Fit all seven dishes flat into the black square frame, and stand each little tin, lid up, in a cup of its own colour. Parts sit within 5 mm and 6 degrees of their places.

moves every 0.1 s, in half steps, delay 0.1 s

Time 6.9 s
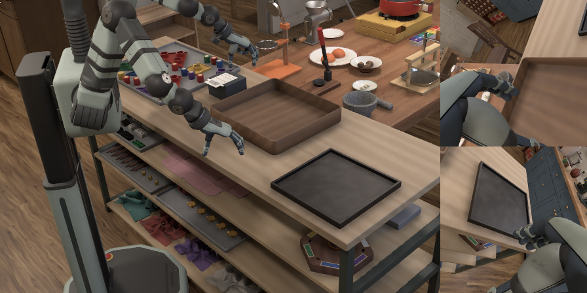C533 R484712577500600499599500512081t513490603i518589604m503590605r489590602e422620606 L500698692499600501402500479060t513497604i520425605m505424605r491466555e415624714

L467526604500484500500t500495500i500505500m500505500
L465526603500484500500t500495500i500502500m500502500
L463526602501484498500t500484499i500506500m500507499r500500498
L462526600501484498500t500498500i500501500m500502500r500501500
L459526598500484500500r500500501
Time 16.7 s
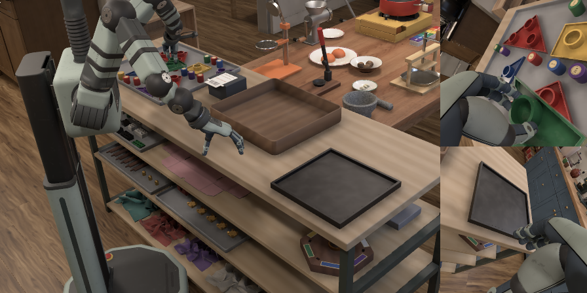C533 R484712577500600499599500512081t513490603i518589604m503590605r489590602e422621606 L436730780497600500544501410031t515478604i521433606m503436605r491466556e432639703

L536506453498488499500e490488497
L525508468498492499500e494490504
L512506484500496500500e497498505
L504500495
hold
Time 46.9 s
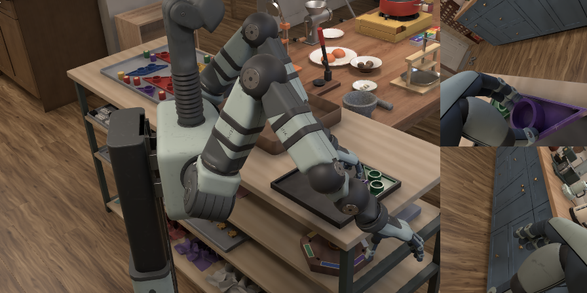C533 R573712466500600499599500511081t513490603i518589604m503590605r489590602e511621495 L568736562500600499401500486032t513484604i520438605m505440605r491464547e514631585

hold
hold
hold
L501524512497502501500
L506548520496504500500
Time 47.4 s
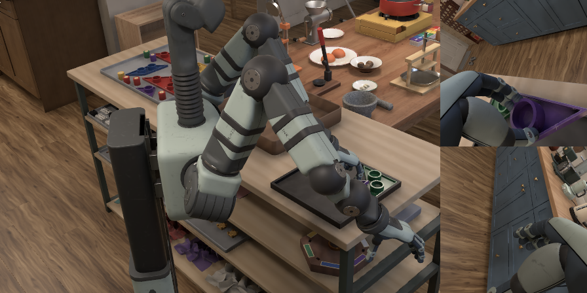C533 R573712465500600499599500511081t513490603i518589604m503590605r489590602e511621495 L568737562500600499401500487032t513484604i520438605m505440605r491464547e515632586

L506554516
L503548508
L496528503
hold
hold
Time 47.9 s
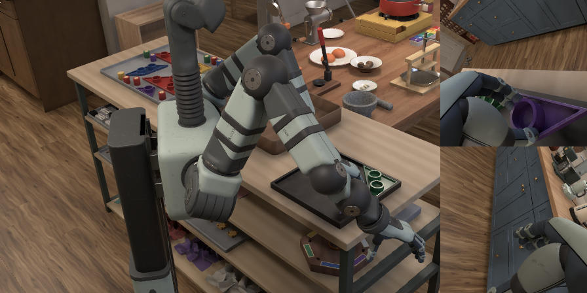C533 R573712465500600499599500511081t513490603i518589604m503590605r489590602e511621495 L569748565500600498401500488032t513484604i520438605m505440605r491464547e522638586

L497498501t500483496i500509498m500509497
hold
L499504502
L497508501
L498510499502500501500
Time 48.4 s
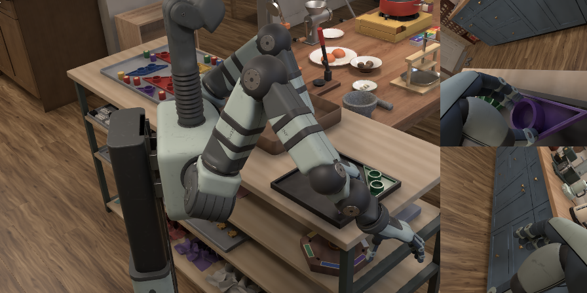C533 R573712465500600499599500511081t513490603i518589604m503590605r489590602e511621495 L569749565500600498401500488032t512484604i521439605m505440605r491464547e522639585

L498510499
L497510501
L497510501
L497510501
L499510502t502482496e511514505
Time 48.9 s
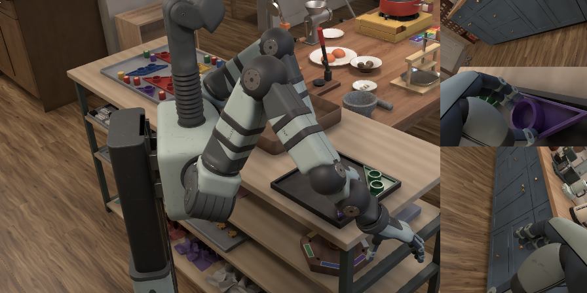C533 R573712465500600499599500511081t513490603i518589604m503590605r489590602e511621495 L569752564499600499401499488032t512484604i521439605m505440605r491464547e524641584

L498508504e512514508
L497508501e513514506
L499508497500498500500e513514506
L500508496e513516506
L501506498
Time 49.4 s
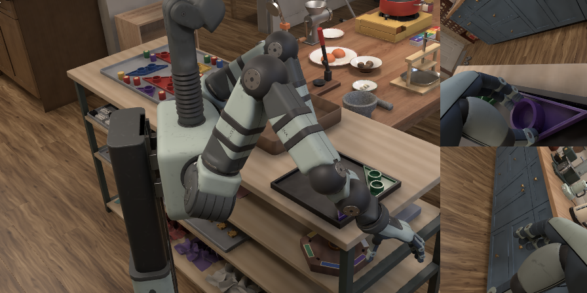C533 R573712465500600499599500511081t513490603i518589604m503590605r489590602e512621495 L569755564499600499401499487032t512484604i521439605m505440605r491464547e527645586

hold
L497500501
hold
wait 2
Lt501491499i499504500m500504499
L497496501t499500500i500501500m500501500
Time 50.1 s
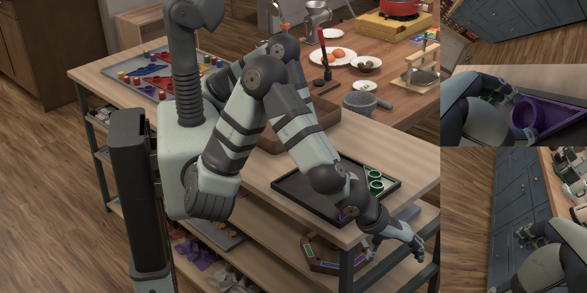C533 R573712465500600499599500511081t513490603i518589604m503590605r489590602e512620495 L570756564500600499401499487033t513484605i521439605m505440605r491464547e528645586

Lt500501500i500499500m500499500
L498496504
L498494504t500500499i500499500m500499500
L497492501i500499500m500499500
L497482501t500504500i500495500m500495500
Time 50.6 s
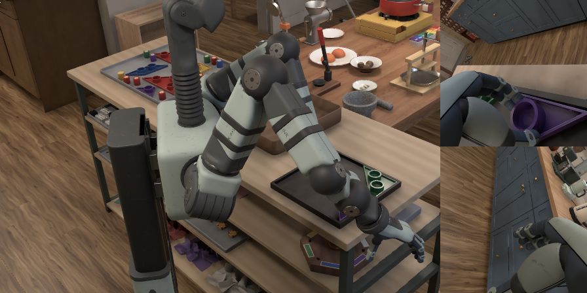C533 R573712465500600499599500511081t513490603i518589604m503590605r489590602e512620495 L570755564500600499401499487036t513487604i521437605m505438605r491464547e527644586

L497468501t500506500i500493500m500492500r500501504
L498446504i499494500
L499428511t500503500r500501504
L501424536500496500500t500501500r500501504
L503428563500492500500r500501504
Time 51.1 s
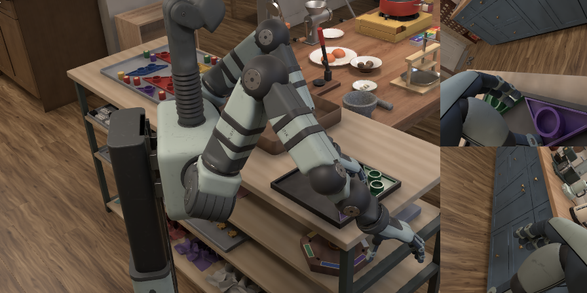C533 R573712465500600499599500511081t513490603i518589604m503590605r489590602e512620495 L570740567500600499401500486050t512492604i520430605m505430605r491465552e519634592

L503452588500490500500
L505474602500488500500
L503488610500486500500r500500501
L501492611500486500500
L495494608500486500500
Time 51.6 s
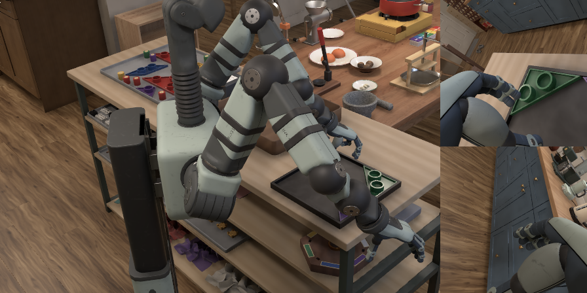C533 R573712465500600499599500511081t513490603i518589604m503590605r489590602e512621495 L572732597500600498404499473050t512492604i520430605m505430605r491466555e511629612

L493494609501484498500
L489494608501484498500e469508570
L486494609502484501500e465510570
L483496607502484501500
L480494608500484500500
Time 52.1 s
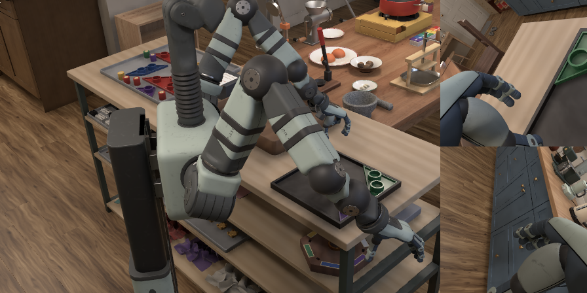C533 R573712466500600499599500511081t513490603i518589604m503590605r489590602e511621495 L569731624500600499408500461050t512492604i520430605m505430605r491466555e501631631

L477494604500484500500
L473496604502484501500
L469498603502484501500
L465498603500484500500
L461496601501484498500
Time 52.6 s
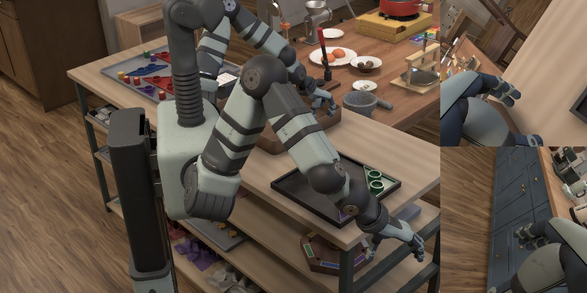C533 R573712466500600499599500511081t513490603i518589604m503590605r489590602e511621495 L561730655500600499416500446050t512492604i520430605m505430605r491466555e489634644

L457496599503484499500
L453498595502484501500
L449500593500482500500e471502510
L446500590500482500500e489488490
L442500590502484501500e505482480
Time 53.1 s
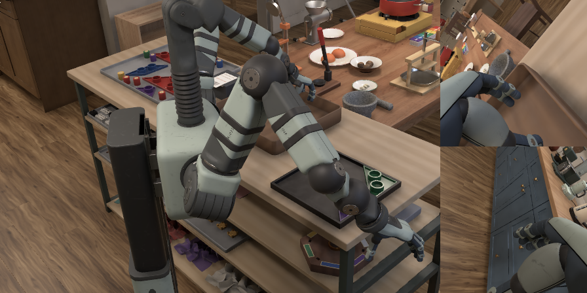C533 R573712466500600499599500511081t513490603i518589604m503590605r489590602e512621495 L549730679501600499425500434050t512492604i520430605m505430605r491466555e479635649

L439500586502484501500e511486481
L436500585500484500500e518492486
L431502585500484500500e521496492
L428502583502484501500e523502498
L424504577501482498500e525510503
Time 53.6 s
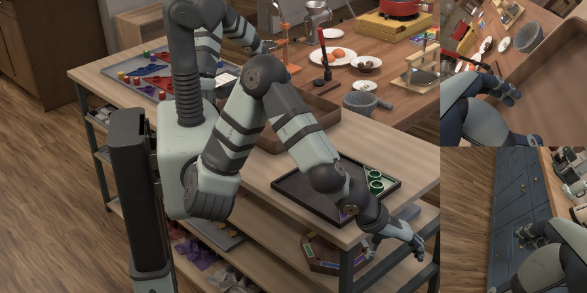C533 R573712466500600499599500511081t513490603i518589604m503590605r489590602e512621495 L531730703500600500435500424050t512492604i520430605m505430605r491466555e483633646

L420502575501482498500e525516508
L419502572502484501500e524522514
L416504571502484501500e521530521
L415504568500484500500e513534528
L412504565500486500500e491534533
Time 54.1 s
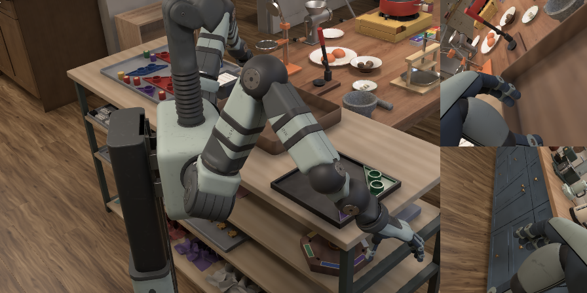C533 R573712466500600499599500511081t513490603i518589604m503590605r489590602e512621495 L507732725500600500449500414050t512492604i520430605m505430605r491466555e488640650

L412504560500486500500e470532535
L408506558501484498500e472536535
L407506556503484499500e472540535
L409506552502486501500e473544534
L417506545500488500500e470542530
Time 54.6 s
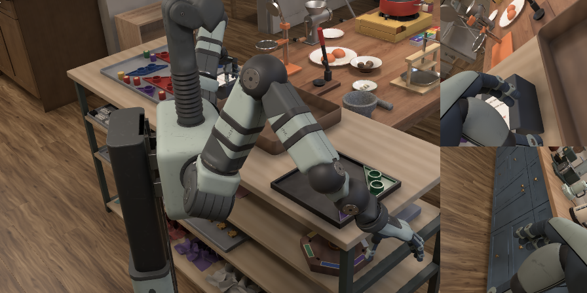C533 R573712466500600499599500511081t513490603i518589604m503590605r489590602e512621495 L483733741500600501461501408050t512492604i520430605m505430605r491466555e480650660

L429504537500490500500e472538527
L443504526502492501500e479534521
L458504518502494501500
L479500508
hold
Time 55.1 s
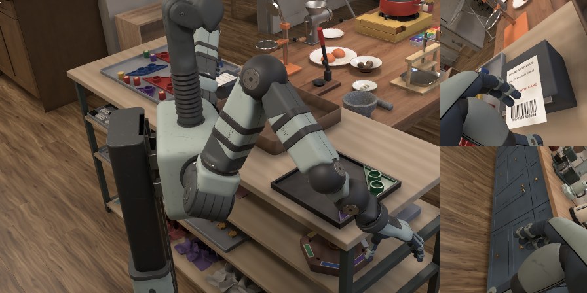C533 R573712466500600499599500511081t513490603i518589604m503590605r489590602e512621495 L472735747500600501466501406050t512492604i520430605m505430605r491466555e474657665

L499498497
hold
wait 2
L497498496
L498496495
hold
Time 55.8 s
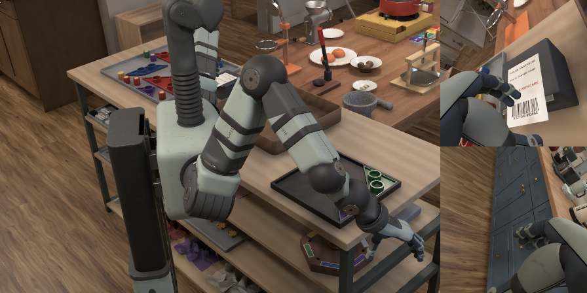C533 R573712466500600499599500511081t513490603i518589604m503590605r489590602e512621495 L472735747500600501466501406050t512492604i520430605m505430605r491466555e474657665

hold
hold
hold
B498504500
B493510500
B488518500
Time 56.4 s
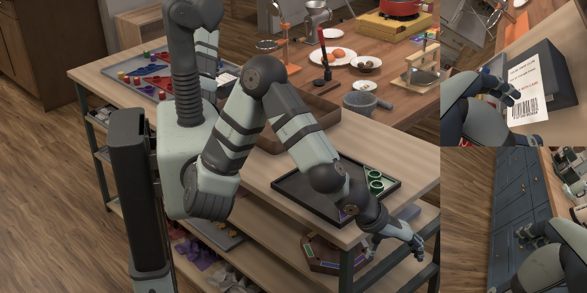C533 R573713466500600499599500511081t513490603i518589604m503590605r489590602e510621497 L472734747500600501466501406050t512492604i520430605m505430605r491466555e473657666

B484525500
B479533500
B475538499
B472544499
B469548500
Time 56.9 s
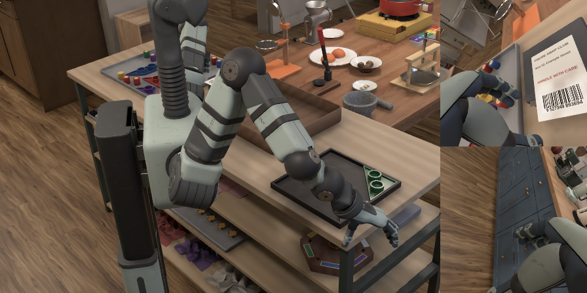C533 R558712484500600499599500511081t513490603i518589604m503590605r489590602e496621513 L457735765500600501466501406050t512492604i520430605m505430605r491466555e459657683

B466552500
B464555499
B463558499
B462559500
B462559500
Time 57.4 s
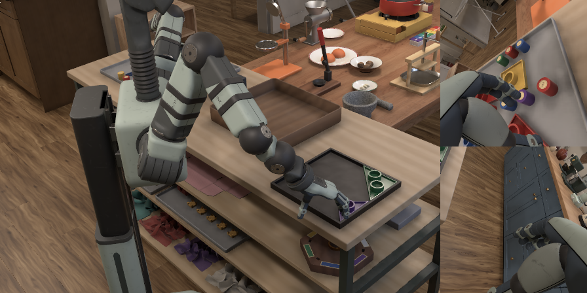C533 R535712512500600499599500511081t513490603i518589604m503590605r489590602e473621542 L435735794500600501466501406050t512492604i520430605m505430605r491466555e437657711

B463557499
B463556499
B466552499
B468550500
B471546500
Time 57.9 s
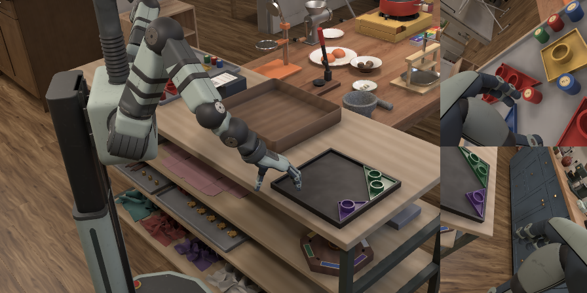C533 R514712537500600499599500510081t513490603i518589604m503590605r489590602e451621568 L415735819500600501465501406050t512492604i520430605m505430605r491466555e415657739

B474540500
B478534499
B482528499
B487521500
B491513500
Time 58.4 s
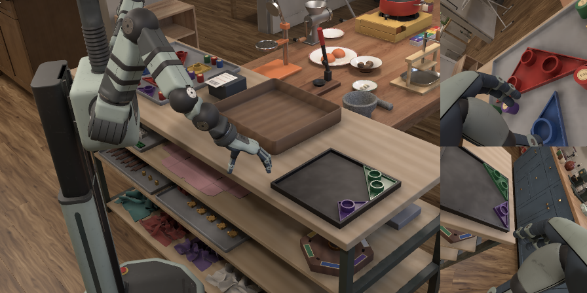C533 R500712555500600499599500510081t513490603i518589604m503590605r489590602e438621584 L401735837500600501465501406050t512492604i520430605m505430605r491466555e402656755

B496506500
hold
hold
hold
hold
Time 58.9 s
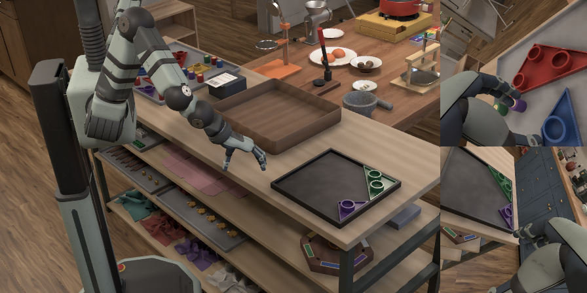C533 R499712557500600499599500510081t513490603i518589604m503590605r489590602e437621586 L399734838500600501465501406050t512492604i520430605m505430605r491466555e401657756

hold
hold
hold
L500496496
hold
